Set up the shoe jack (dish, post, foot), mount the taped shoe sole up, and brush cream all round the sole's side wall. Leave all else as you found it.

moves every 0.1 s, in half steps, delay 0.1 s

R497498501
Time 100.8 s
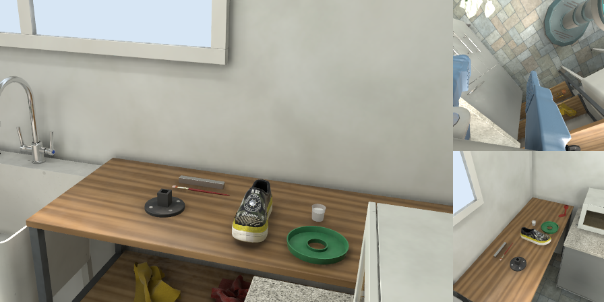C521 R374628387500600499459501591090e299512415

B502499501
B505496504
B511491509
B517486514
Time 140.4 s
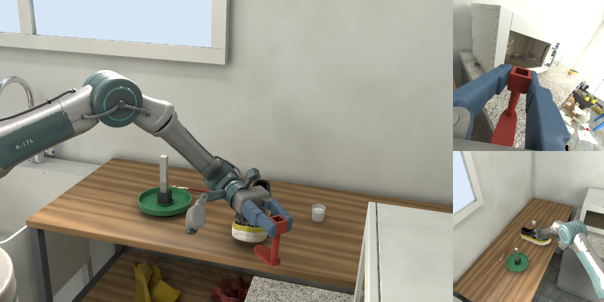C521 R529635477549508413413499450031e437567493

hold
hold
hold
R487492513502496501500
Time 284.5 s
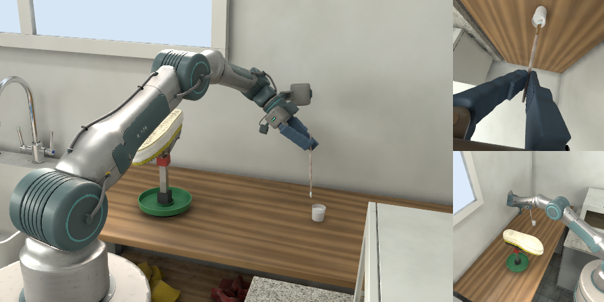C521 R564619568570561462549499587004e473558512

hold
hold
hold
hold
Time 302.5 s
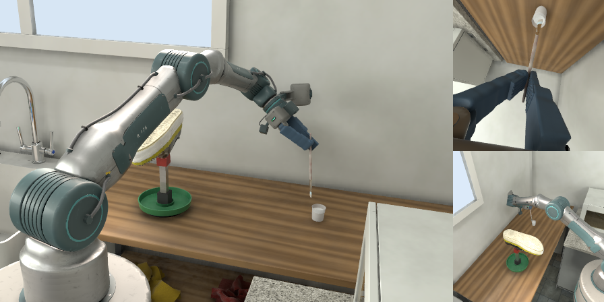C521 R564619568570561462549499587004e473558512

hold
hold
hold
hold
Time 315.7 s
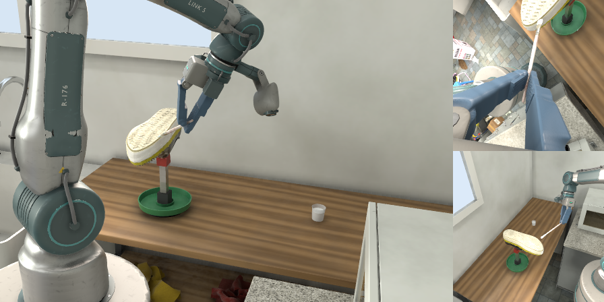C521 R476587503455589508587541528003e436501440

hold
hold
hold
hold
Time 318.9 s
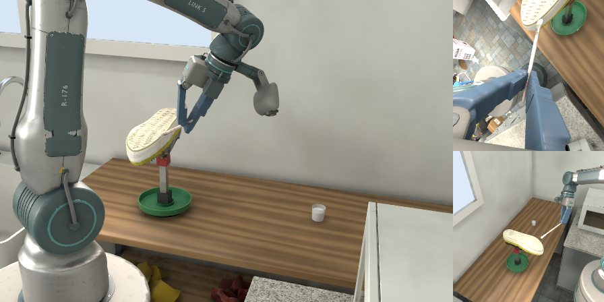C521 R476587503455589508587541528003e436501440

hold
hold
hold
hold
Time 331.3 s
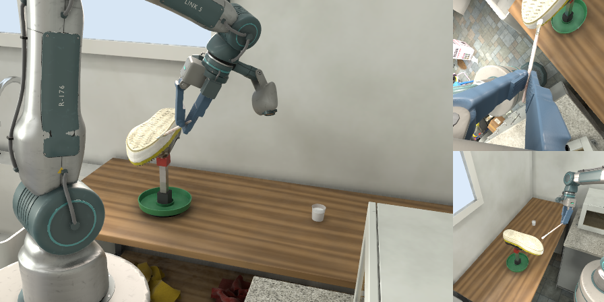C521 R475587502456590508588540527003e434500439

hold
hold
hold
hold
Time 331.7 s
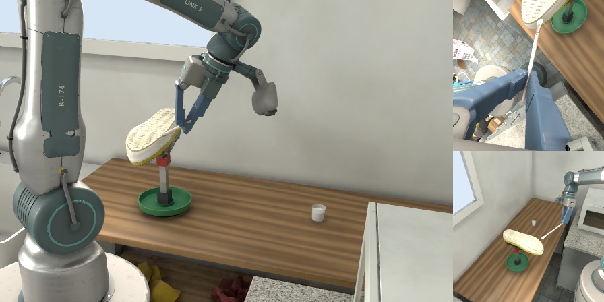C521 R475587502456590508588540527003e434500439

hold
hold
hold
hold
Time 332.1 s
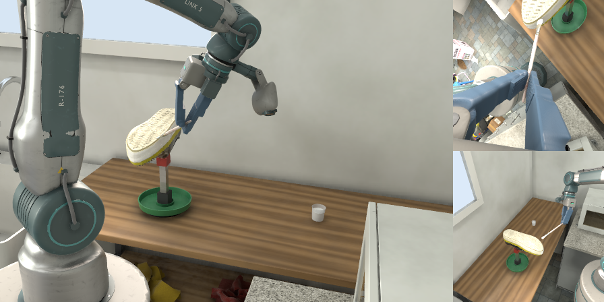C521 R475587502456590508588540527003e434500439

hold
hold
hold
hold
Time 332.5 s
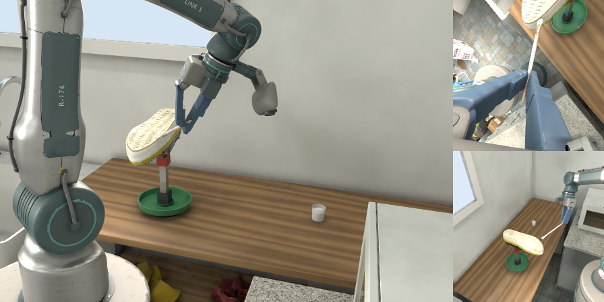C521 R475587502456590508588540527003e434500439

hold
hold
hold
hold
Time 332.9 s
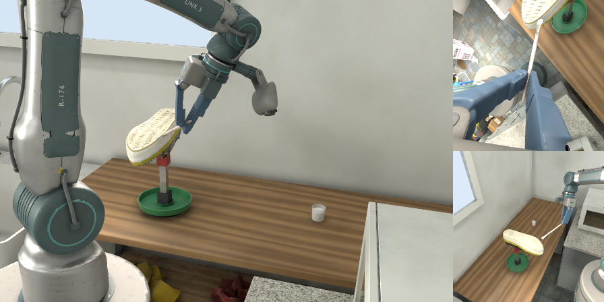C521 R475587502456590508588540527003e434500439

hold
hold
hold
hold
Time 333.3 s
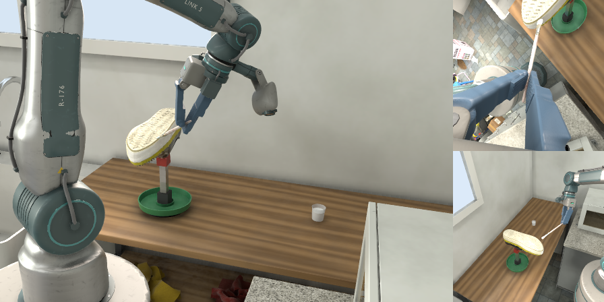C521 R475587502456590508588540527003e434500439

hold
hold
hold
hold
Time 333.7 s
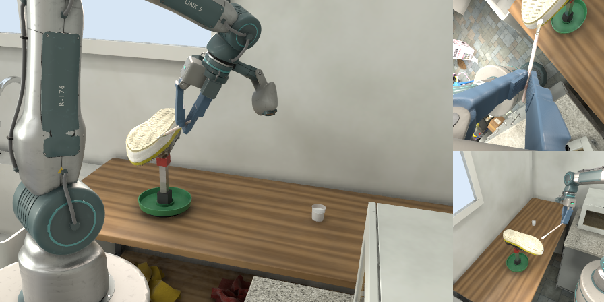C521 R475587502456590508588540527003e434500439

hold
hold
hold
hold
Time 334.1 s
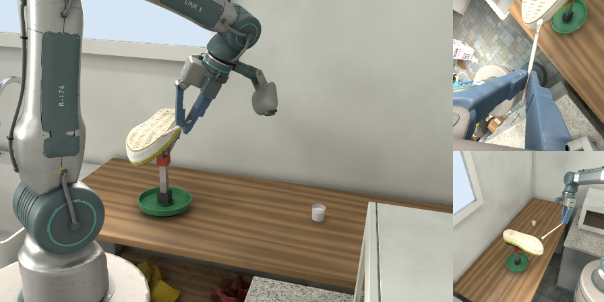C521 R475587502456590508588540527003e434500439

hold
hold
hold
hold
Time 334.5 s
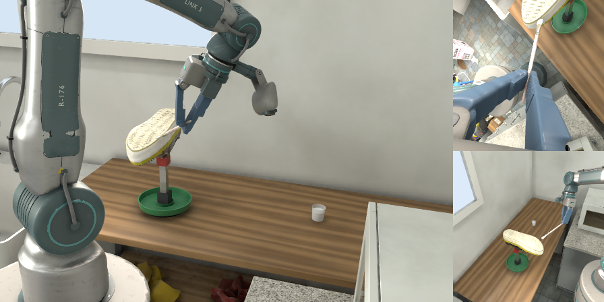C521 R475587502456590508588540527003e434500439

hold
hold
hold
hold
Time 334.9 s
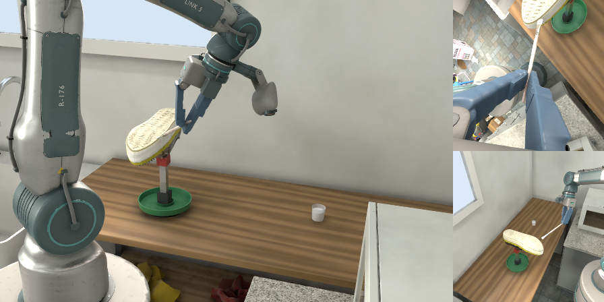C521 R475587502456590508588540527003e434500439

hold
hold
hold
hold
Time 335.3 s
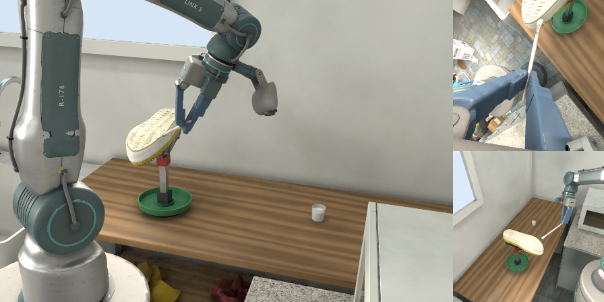C521 R475587502456590508588540527003e434500439

hold
hold
hold
hold
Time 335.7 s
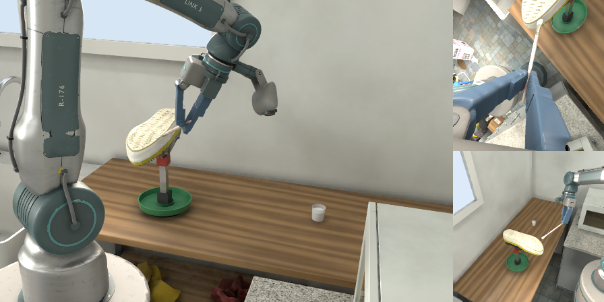C521 R475587502456590508588540527003e434500439

hold
hold
hold
hold
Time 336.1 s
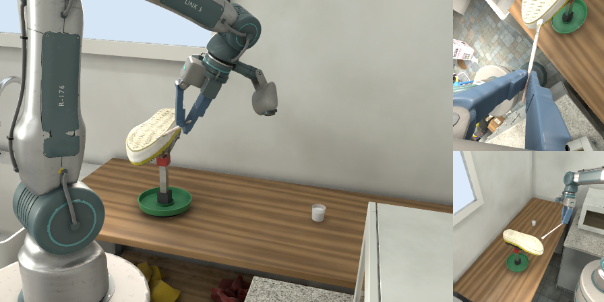C521 R475587502456590508588540527003e434500439

hold
hold
hold
hold
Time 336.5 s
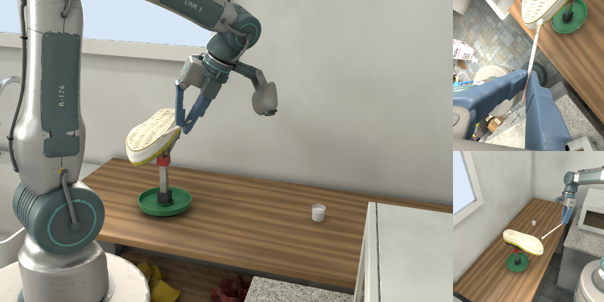C521 R475587502456590508588540527003e434500439

hold
hold
hold
hold
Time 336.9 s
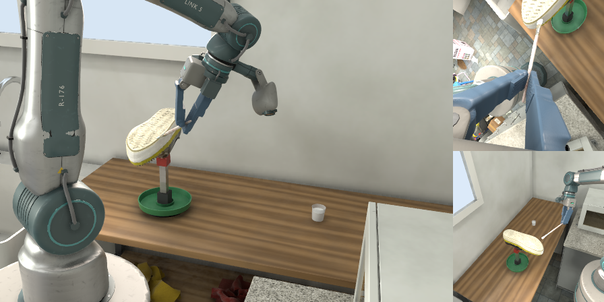C521 R475587502456590508588540527003e434500439

hold
hold
hold
hold
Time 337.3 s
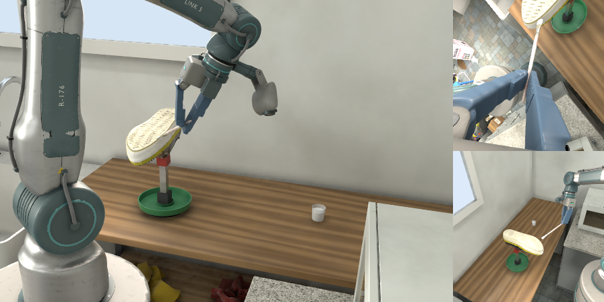C521 R475587502456590508588540527003e434500439

hold
hold
hold
hold
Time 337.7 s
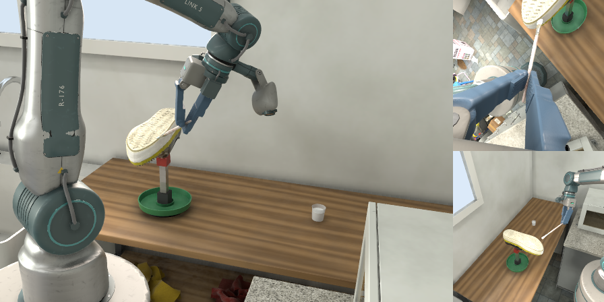C521 R475587502456590508588540527003e434500439

hold
hold
hold
hold
